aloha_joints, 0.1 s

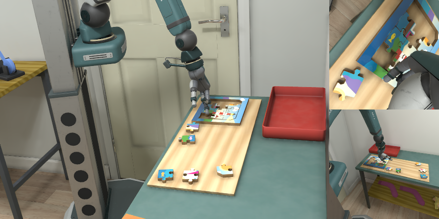R joints 40 40 116 6 -102, 416 -341 85, -9 -69 -72, 53 58 -62, 51, tips 15 2 125, 15 92 126, 6 44 74. Torso joints 701. Camera 304 -1659 699, -1 91 -42, 99 -4 -10
[0.690, 0.703, 2.020, 0.098, -1.773, 0.54, 0.015, 0.002, 0.125, 0.015, 0.092, 0.126, 0.006, 0.044, 0.074, 0.701]

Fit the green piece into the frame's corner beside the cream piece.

[0.773, 0.727, 2.116, -0.247, -1.499, 0.54, 0.015, 0.001, 0.125, 0.015, 0.092, 0.126, 0.006, 0.044, 0.074, 0.701]
